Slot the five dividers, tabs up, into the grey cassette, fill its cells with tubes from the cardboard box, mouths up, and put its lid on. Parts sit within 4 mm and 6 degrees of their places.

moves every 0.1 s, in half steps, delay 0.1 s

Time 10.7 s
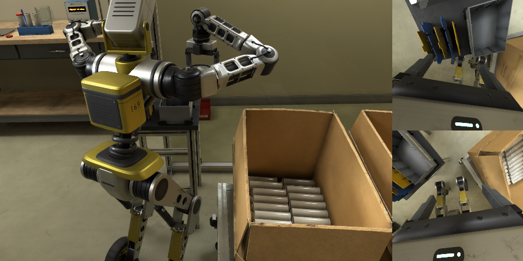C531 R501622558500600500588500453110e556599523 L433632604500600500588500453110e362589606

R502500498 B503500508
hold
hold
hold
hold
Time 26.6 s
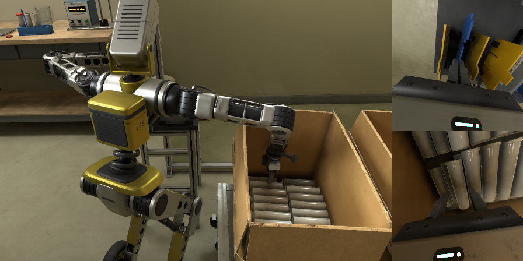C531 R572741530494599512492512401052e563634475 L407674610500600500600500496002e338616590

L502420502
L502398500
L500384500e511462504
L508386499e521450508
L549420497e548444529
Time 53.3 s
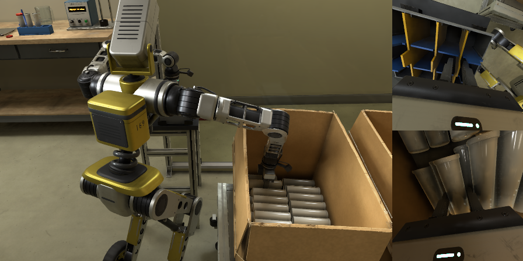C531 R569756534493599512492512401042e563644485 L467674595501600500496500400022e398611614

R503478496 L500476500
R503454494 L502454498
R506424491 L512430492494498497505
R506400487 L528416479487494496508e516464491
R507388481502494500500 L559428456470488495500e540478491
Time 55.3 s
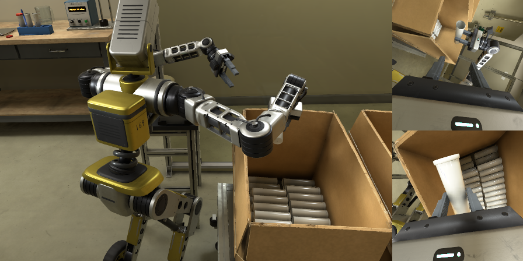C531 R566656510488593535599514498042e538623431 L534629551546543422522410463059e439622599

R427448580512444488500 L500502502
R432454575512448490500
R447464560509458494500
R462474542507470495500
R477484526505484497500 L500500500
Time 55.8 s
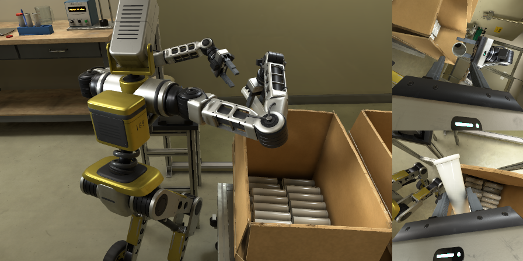C531 R548644529479591536589502545042e550622444 L534629551546542422521409464059e439622599

R487492514504492499500
R495496507
hold
R500500500500500500500
hold
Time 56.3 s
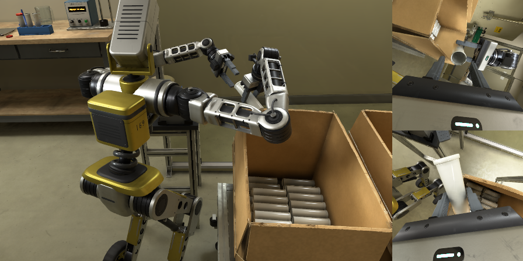C531 R545642532478590537586500550042e552622446 L534629551546542422521409464059e439622599

hold
L504504487504498503500
L509508473506498503497
L515512462506498501507
L519516461504498501506
L516516468
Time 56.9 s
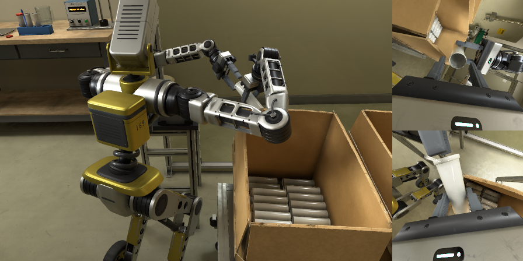C531 R545642532478590537586500550042e552622446 L537631544547546424523411461056e441621597

L511512482500500500490
L505506493500500500495
L500502498500500500482
hold
L500500500
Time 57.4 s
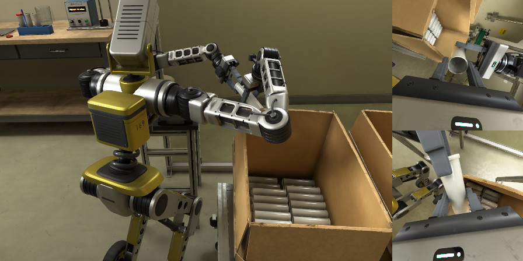C531 R545642532478590537586500550042e552622446 L539633541547546424524411460042e444622595

hold
R500500500500500500517
hold
hold
hold
R503502496 L497498504
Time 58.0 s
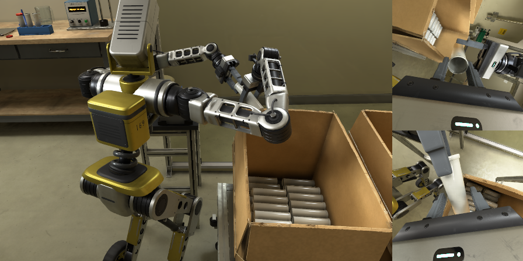C531 R545642532478590537586500550059e552622446 L539633541547546424523411460041e444622595

R511510482 L489488518
R523522463500502500500 L477476539e474484522
R539536442498510502500 L458464564507498505500
R556546427495522505500 L445458584516496513500
R567546422490542508500 L433456594527496521500
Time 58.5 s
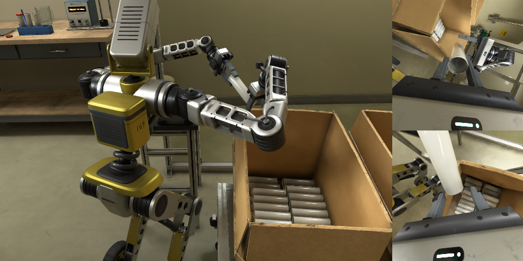C531 R554650520479590537590503543059e542623435 L530626554546552428528415456041e435615601

R574546424485562514500e456500464 L427458601534494526500e455418514
R575550430483572515500e466498474 L425462604538492529500e459414505
R570558435483574515503e475492481 L422468606539492529500e464424498
R557572451483576517500e485488491 L422476610543492532500e472434489
R546584472483576515495e500488500 L421484614547492535500e478442484
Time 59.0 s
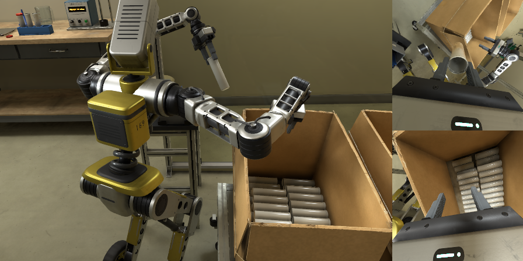C531 R572663503489593534597518484062e534622428 L511617580534581452549441435041e425598603

R529598495483574515500e514488511 L421496616545492534500e478454486
R514610515483572515500e529490521 L418506618541492532500e477466494
R499616530483568513500e541494534 L421518616536492529500e473482501
R489616541486564512500e551500544 L428526607532494524500
R486614546488562512500 L442526587525496519500
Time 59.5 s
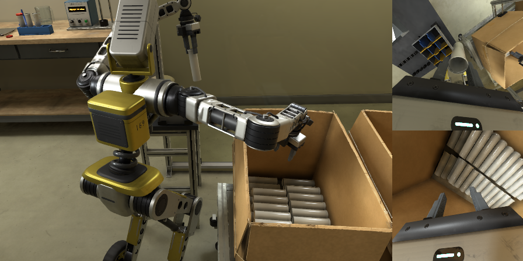C531 R577693505495597524561522424057e540619433 L489618611509599488565485426041e418587601

R486614546488560512496 L458520564518496513500
R484614544488560512500 L475514538511498508500
R482614544488560512500 L486508520505500505500
R485612540490552510500 L494504509
R488606534492540509500
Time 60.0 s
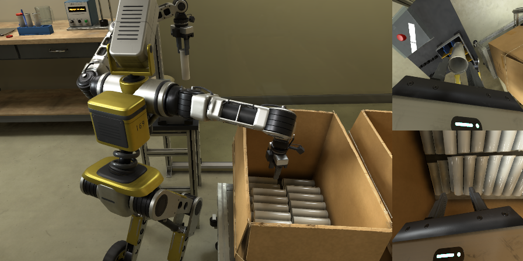C531 R572728518494599514502514401053e559626458 L480622623500600500567500426041e414588602

R490586523495522505500e527532576
R494562511
R499536508
R498522502
hold
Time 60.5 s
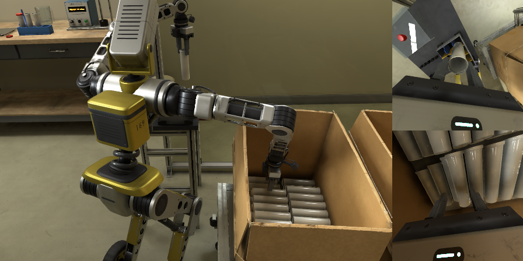C531 R571744521493599512492512401053e563633471 L480622623500600500567500426041e414588603

R500502500
hold
hold
R500500500500502500500
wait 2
R504518501 L500522500504500501500
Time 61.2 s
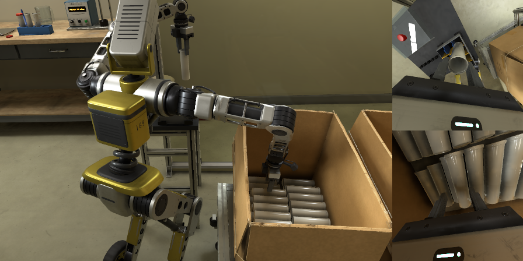C531 R571744521493599512492512401053e563633472 L480622623500600500567500426041e414588603

R508536503 L502546500506500501500
R503536507 L504556503
R501530508 L504552503
R499526508 L498544502e490516510
R499526506 L492536501e484508507
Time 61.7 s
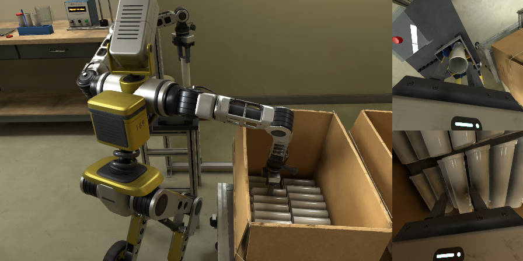C531 R571752523493599513492512401052e563638478 L481634624500600503567502426041e411593606

R497522504500502500500 L493520495
R499516504 L495510491
R500510500 L497514493
R500504498500500500476 L498526498
R501500496 L502542500
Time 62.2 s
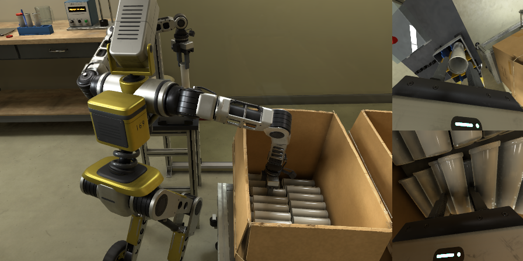C531 R571757524493599513491512401052e563641481 L480639622501600503567502426041e409594607

R501500496 L504552503
L504558503
R500496500 L502562502
R501478496 L500558502e499520508
R503454494 L500548500
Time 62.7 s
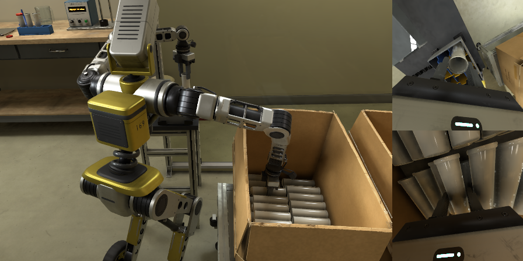C531 R571757523493599513491512401041e563641480 L480654623500600502567502426041e409601610

R504426491 L500532498
R506402487500498500500 L500520500
R507388483500494500500
R508384479502486498500 L500502500500500500514
R511386470507468493500 L500500500500500500506
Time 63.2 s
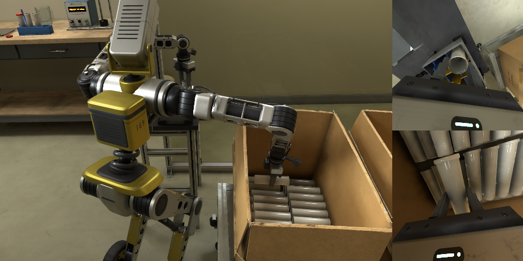C531 R572735520494599513493512401041e561629465 L480662623500600502567502426041e409604611

R513390462510452490500e451470408 L500496500
R512390457512442490500e443480411 L500476500
R512390457512438488500e437488420 L505452497498500500500
R512390457512436488500 L519434475491502494500
R512390455512436488500 L537430450482504487503
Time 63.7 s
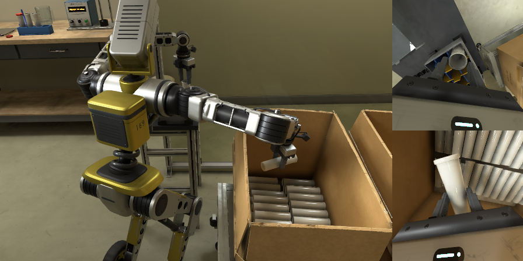C531 R576700509496598521543521412041e544621437 L481655622501600501567500426047e410600609

R507388461515434486500 L559444421471506479500
R501388472515430486500 L573466399464506475500e527510495
R485392491515428484500 L580476392460508473500e531518495
R469398513515426484500 L580474390461508471504e535526496
R453406536515426484500 L580474390459508470500e540534495
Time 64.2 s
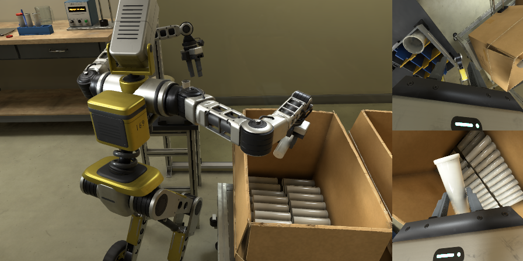C531 R576673502493595531586521453041e535621429 L497643601519595474560468427050e416602608

R439418558515428486500 L580472390459508470500e540538493
R430432573514434488500 L580470392459508470500e543542489
R425442578514440488500 L578470394459508470504e549544484
R427450579512446490500 L575470396460508473500
R432456573510450490500 L572472401462506473500
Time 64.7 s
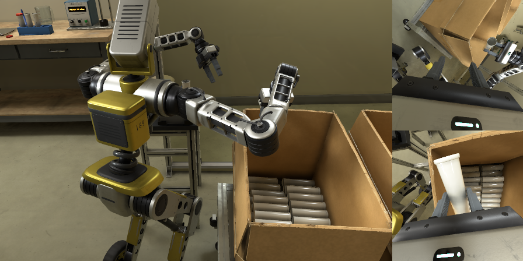C531 R559651517485592536598510517041e541623434 L519635571539569439540428443058e428612605

R445464559510460492500 L559478421470504476500
R460474542507472495500 L540482444478504484500
R477484524504482499500 L524488466486502489500
R490492512502490498500 L513496482493500495504
R495496505 L505498493496500497500
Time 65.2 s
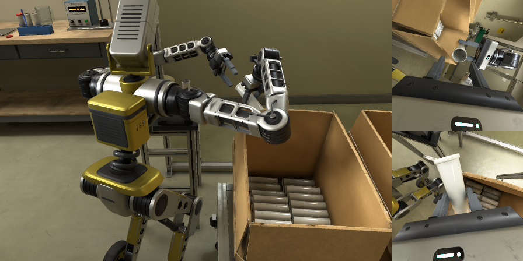C531 R546643531479591536587501549041e551622445 L534629552546544423523410462058e438622599

R498500502502500500500 L502500498498500498497
hold
L500500500
hold
hold
L502506488504500503500
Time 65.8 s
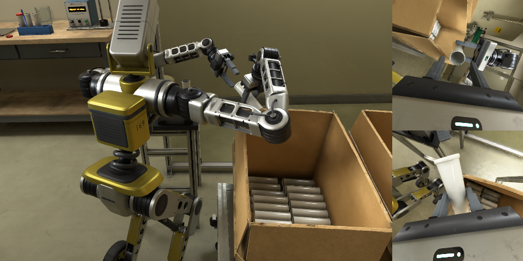C531 R545642532478590537586500551041e552622446 L534629551547542422522409464059e439623599

L508512475506498503497
L514518464506498501507
L517520460504500501505e515494484
Re502502500 L516516468
L511512482500498500495
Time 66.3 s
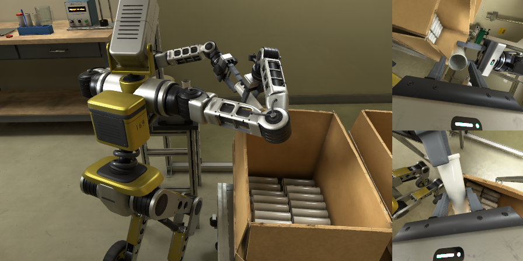C531 R545642532478590537586500550041e552622446 L538633543546546424523411461054e442622596

L506506491
R500498500 L500500498500500500479
L500500500
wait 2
R500500500500500500517
hold
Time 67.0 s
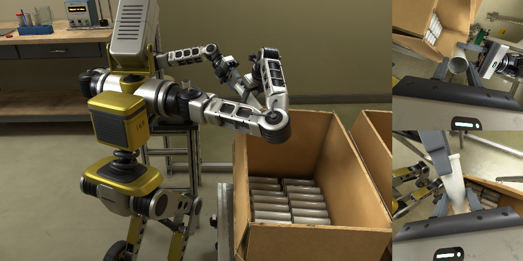C531 R545642532478590537586500550041e552622446 L539634541547546424524411461041e443623595

hold
hold
R503502496 L497498504
R511510482 L489488518
R523522463 L477478537
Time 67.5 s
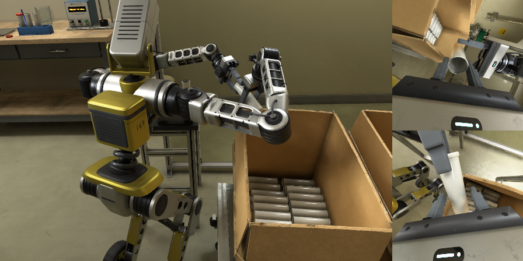C531 R546643531478590537586500550058e552622445 L538634542547546424524411461041e443623595

R539534442498510502500 L461468558505500505500
R554544426495522505500e445512444 L446460576512498510500e451454534
R565548422490542508500e448508452 L432458584522496516500e443432533
R574548428484560511500e456498462 L424462586531494522500
R575550430481572513500e468490474 L419464589534494524500
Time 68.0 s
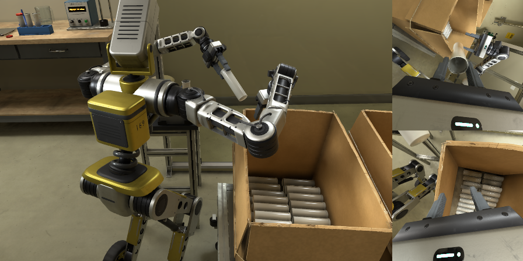C531 R560654513482591537596507528058e539624432 L524624560544559432533419451041e432613603

R571556433481576513503e473490479 L419466591534494526500
R560570446481576513500 L419474593536494529500
R545584461483574515495 L416480597538494529500
R528600481483574513500 L415486601539492529500
R513610498481574513500e520492514 L413494602539492529500
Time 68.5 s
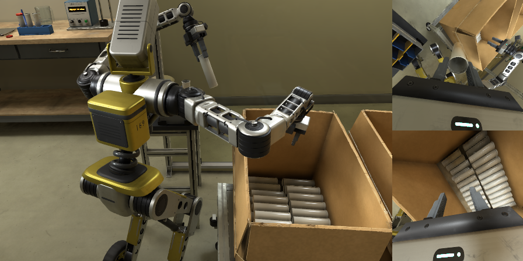C531 R576673499493595529588520456056e533621428 L501616586529587460553450431041e419595605

R498616514483570513500e531498522 L413502602538492529500
R490618523486564512500e543500534 L415512603534494526500e462476499
R485618526486562512500e553504546 L420520598530494524500
R483618527486562512497 L427524591525496519500
R481620525486562512507 L442524573520496516500
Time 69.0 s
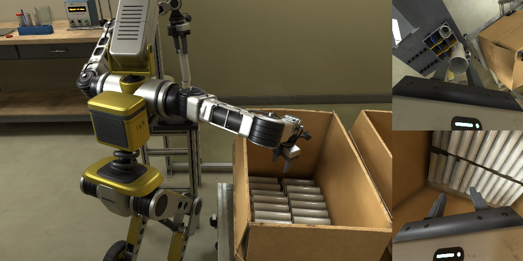C531 R575706503496598517541517410056e543620436 L477618613508599491566488426041e407588604

R483616525486562510500 L458518554514496511500
R486614524488552508500 L474510532509498508500
R486608522493540507500 L487506516
R489586514495524505500 L495502507
R494562509498508502503e521520554 L498500502502500500500
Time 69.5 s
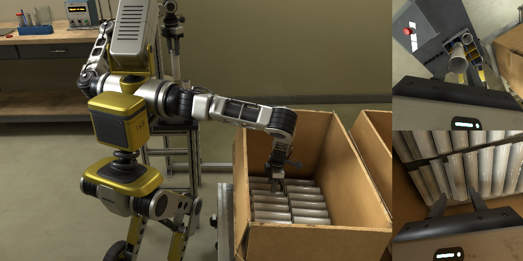C531 R570738510493599508494508401053e559627459 L469622624500600500568499426041e402589606

R497538506
R501520504500500498496
R500508500500500500500
hold
hold
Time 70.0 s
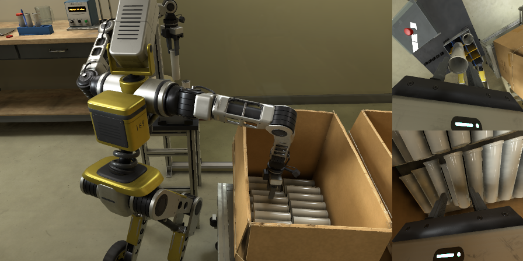C531 R570745511493599508492507401052e562631468 L468622624500600500568500426041e402589606

R498500500
hold
hold
hold
R502518500 L487520502500500488500
R504536503 L475540504502500478500
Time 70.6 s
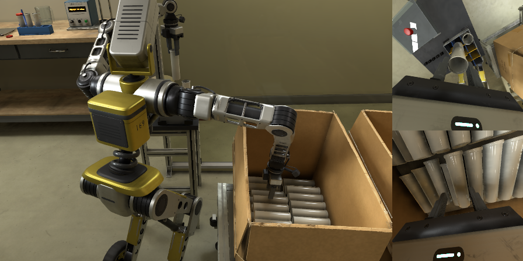C531 R570746511493599508492508401052e562631468 L468622624502600501567499426041e402589606

R501536506 L479544504502500480500
R501530506 L491538503500500488500e462518508
R499526508 L498528502499500496500
R497524506 L498518502
R499522504 L496510501
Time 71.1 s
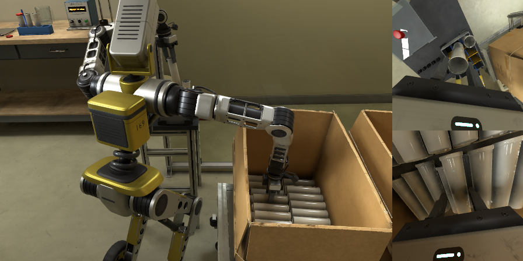C531 R570755513493599508492508401052e563636475 L465632624514599501567491426041e388595609

R499518504 L494504501
R500510502 L502504500501500508500
R500502500500500500476 L513508498501500516500
R500500498 L517518493500500520500
R501500496 L516528489501500516500
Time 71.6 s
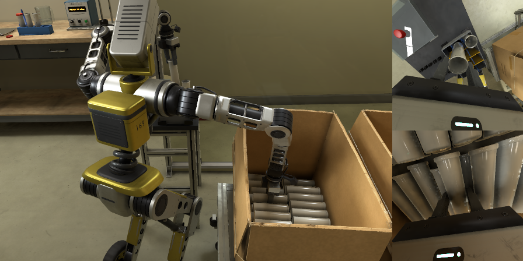C531 R570758513493599508492507401042e563639478 L466634624507600502567497426041e392595610

L509534494502500511500
R500496498 L503536496
R501474496 L502544500498500502500
R503448494 L504554503
R506418491 L504560503e499522508
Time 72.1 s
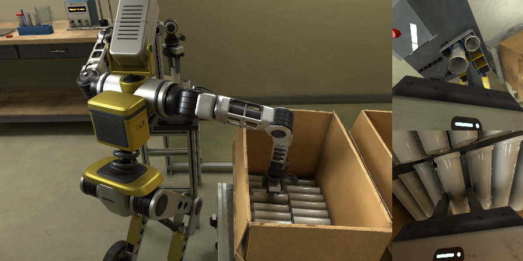C531 R570752512493599508492508401041e563635473 L468647623500600502567502426041e397600611

R506392487500498500500 L502560502e497522508
R509378483502490498500 L500554500e493524507
R510376479505478497500 L500548500e497522506
R512376476509458494500 L500534500e497514504
R515376472514442490500 L500522500
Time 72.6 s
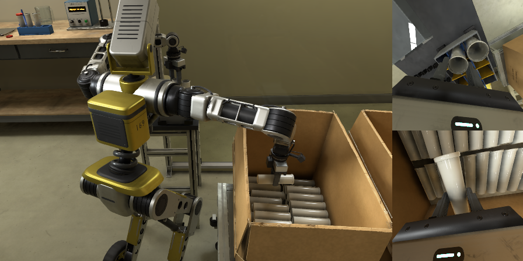C531 R573723508495599510505511401041e556624452 L468660624500600502568502426041e397604613

R517376473514432488500
R517376473515430486500 L500502500500500500514
R515376472517428487500e440498447 L500502500500500500506
R512374478517426487500e452506461 L500496500
R499376492517424487500e468508476 L500476500e500494498
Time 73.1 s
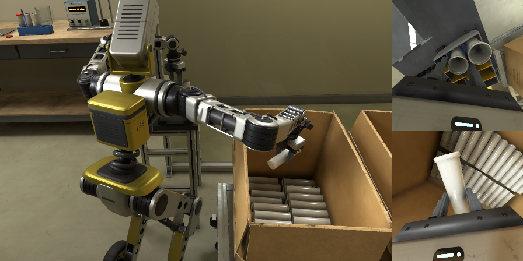C531 R577685499496597524570520431041e536620430 L468662624500600502568502426047e397605613

R484380509517422485500e484508489 L505456497498500498500e501480494
R463390534517420485500e500512500 L518438481493502495500e501484494
R446402555519422487500e518510513 L536426460488504490503e518474491
R432420575516426489500e532508524 L559446433476504484500e530486493
R424432586516432489500e544506536 L578468412467506478500e539506497
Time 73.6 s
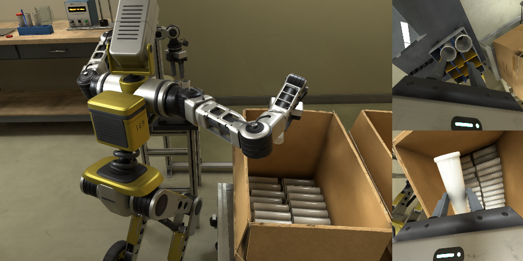C531 R568658508489594534599514492041e535622429 L474647617506600495566492425050e399601611

R422442588514438488500e551504546 L586480406466508476500e545516498
R423448582514442490500 L586478406466506476503
R437458568512454492500 L586476404464506475500
R454470551509466494500 L586476404464508473500
R470482529507478497500 L584476403464508473500e550530491
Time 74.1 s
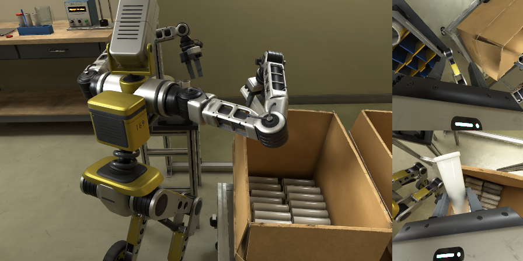C531 R547644530480591536589501546041e550622444 L500640589528586459553450431053e414607610

R485490516502490498500 L584474405464506475504e549528486
R495496507500496500500 L584474405464506475500
L583474407466506474500
L579474408466506476500
L574474416468506476500
